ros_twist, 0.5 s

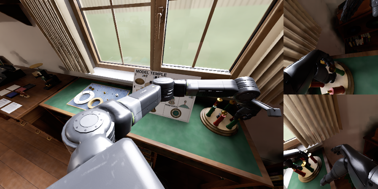R 628 -198 198, 1 80 -60, 100 -4 -4, 96, tips 15 -12 123, 21 106 124, 4 106 125, -13 107 122, -28 104 102. L 630 0 138, 0 -4 -100, -89 45 -1, 26, tips 15 -24 125, 25 -64 126, 5 -66 125, -10 -43 56, -22 -42 51. Base. Head 54 41. Camera 74 66 582, 40 61 -68, 80 -59 -5

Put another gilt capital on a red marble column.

right_twist: {linear: {x: 0.000, y: 0.000, z: 0.000}, angular: {x: 0.00, y: 0.00, z: 0.00}}
right_gripper: {position: 0.096}
right_thumb: {thumb_x: 0.000, thumb_y: 0.000, thumb_z: 0.000}
right_index: {index_x: 0.000, index_y: 0.000, index_z: 0.000}
right_middle: {middle_x: 0.000, middle_y: 0.000, middle_z: 0.000}
right_ring: {ring_x: 0.000, ring_y: 0.000, ring_z: 0.000}
right_little: {little_x: 0.000, little_y: 0.000, little_z: 0.000}
left_twist: {linear: {x: -0.046, y: 0.070, z: 0.076}, angular: {x: 0.00, y: 0.00, z: 0.00}}
left_gripper: {position: 0.039}
left_thumb: {thumb_x: 0.000, thumb_y: 0.010, thumb_z: 0.000}
left_index: {index_x: -0.002, index_y: -0.017, index_z: 0.000}
left_middle: {middle_x: 0.002, middle_y: -0.012, middle_z: 0.000}
left_ring: {ring_x: 0.000, ring_y: 0.005, ring_z: 0.015}
left_little: {little_x: 0.001, little_y: 0.005, little_z: 0.011}
cmd_vel: {linear: {x: 0.000, y: 0.000}, angular: {z: 0.000}}
head: {pan: 0.00, tilt: 0.00}
